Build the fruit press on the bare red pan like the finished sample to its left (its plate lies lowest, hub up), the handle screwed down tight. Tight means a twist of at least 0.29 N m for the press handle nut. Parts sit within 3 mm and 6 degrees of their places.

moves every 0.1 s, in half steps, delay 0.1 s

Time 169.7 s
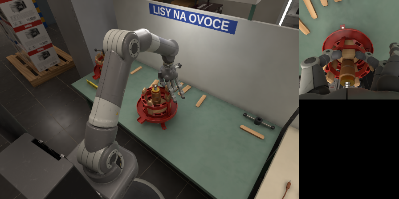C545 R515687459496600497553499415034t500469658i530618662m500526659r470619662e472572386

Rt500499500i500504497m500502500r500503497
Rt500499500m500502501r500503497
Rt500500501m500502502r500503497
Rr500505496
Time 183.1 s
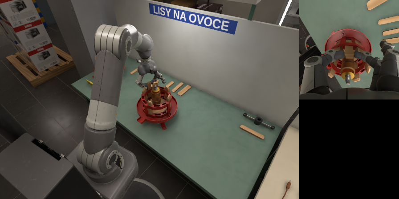C545 R486681465501600500585499553024t500475658i530597675m500523661r470596676e467565380

Rt500498500i500502499r500502499
Ri500514492r500514492
Ri500517490r500517491
Ri500516490r500516490
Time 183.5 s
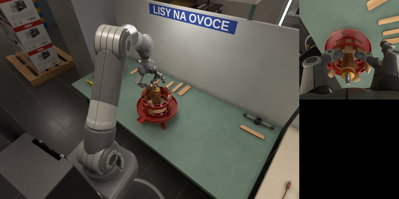C545 R486681465501600500585499553028t500473657i530598675m500525660r470597675e467565380

Ri500513490r500514490
Ri500511492r500512491
Ri500508494r500509493
Rr500505496
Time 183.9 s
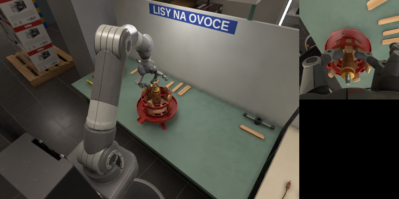C545 R486681465501600500585499553029t500473658i530620661m500525660r470620661e467565380

Ri500501499
R499494502500498500500t500495500m500505500r500502498
R498476503500496500500
R492466517500484500500i500502498
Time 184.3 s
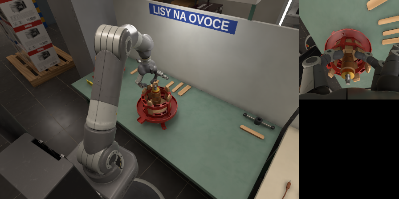C545 R486681466501600500585499553031t500472658i530623658m500526660r470624658e467565380

R479476542500460500500r500502498
R471496566500438500500
R472512575500428500500i500503497
R481524569500426500500
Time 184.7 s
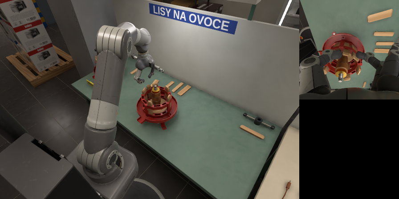C545 R482676474501600500566499575039t500468658i530623659m500530660r470623659e468568384

R491540559500426500500
R501556554502426501500
R507568549502426501500
R512574546500426500500
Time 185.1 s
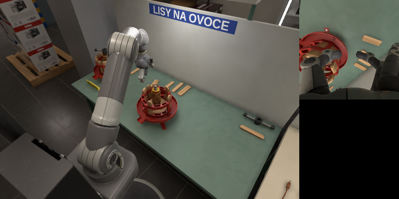C545 R480684488501600500514500599039t500467658i530622659m500530660r470623659e472580396

R512576546500426500500
R512576546503426500500
R514574544503426500500
R514572544503428500500
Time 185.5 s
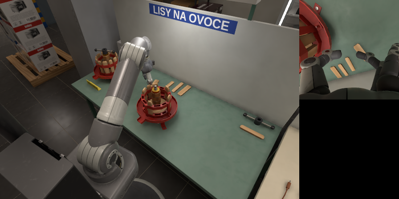C545 R482701498500600500458500591039t500467658i530622659m500530660r470623659e477596406

R509572543500430500500
R509562537501440498500
R507544526503458500500
R506522515503474500500
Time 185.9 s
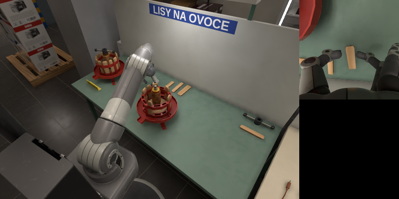C545 R485716508500600499418500558039t500467658i530622659m500530660r470623659e478615415

R503508505
R499502502
R500500500500500500500
hold
